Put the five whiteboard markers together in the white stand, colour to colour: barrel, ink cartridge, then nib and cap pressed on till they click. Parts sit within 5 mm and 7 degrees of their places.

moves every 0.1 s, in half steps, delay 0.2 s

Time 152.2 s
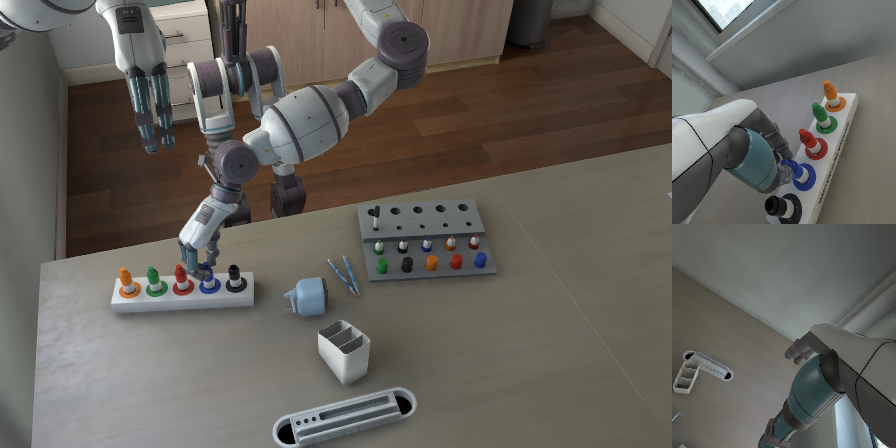C544 R437639456501600500526500403119t521486652i530630654m506630655e338640522 L435764489502600496555502583010t520456653i530429653m506422655e542681572

Lt500501500i500500499m500499500
Li500500499
Lt500501500i500499500m500498500
Lt500501500i500498500m500498500
Lt500504500i499496500m500496500
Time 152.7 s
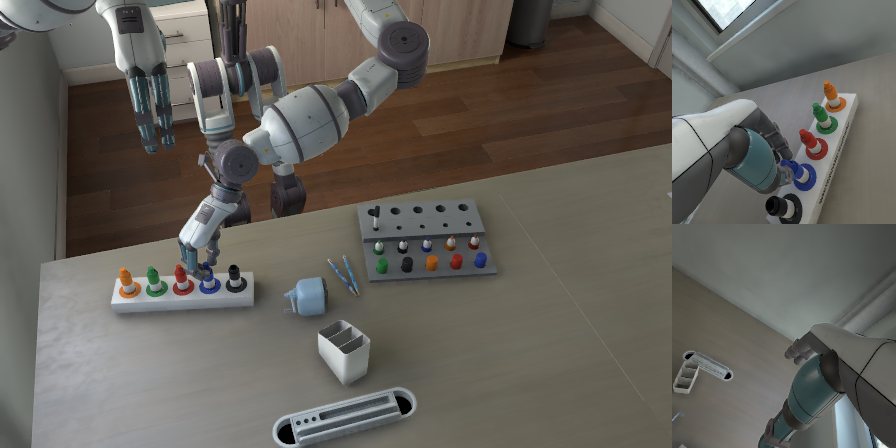C544 R437639456501600500526500403119t521486652i530630654m506630655e338640522 L435764489502600496555502583013t520458653i530428653m506422655e542681572

Lt500505500i500496500m500497500
Lt501505500i502496501m502499500
Li503497501m502501500
L500486500i502497501m502502500
L500462500t501501500i501498500
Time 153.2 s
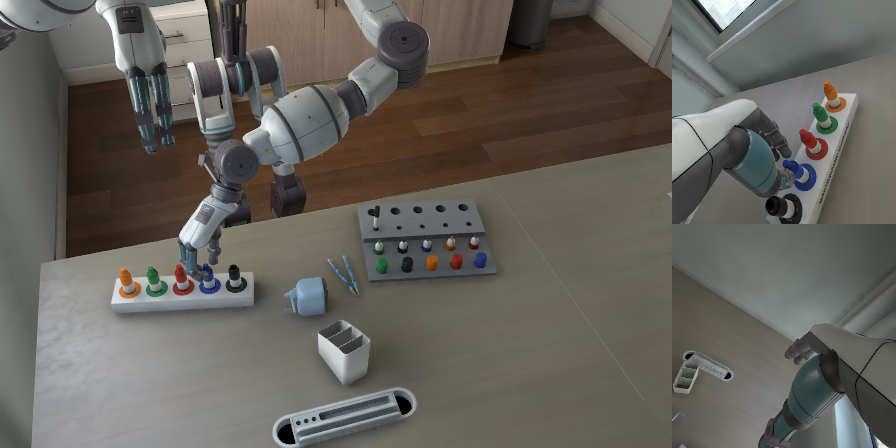C544 R437639456501600500526500403119t521486652i530630654m506630655e338640522 L435764489502600496555502583022t520463653i531423654m507418655e542681572

L523448509m501501500e532464506
L560454530501500502500i501499500e567462526
L594470546e594470549
L608488554e602484563
L613498553499500503500e599488569
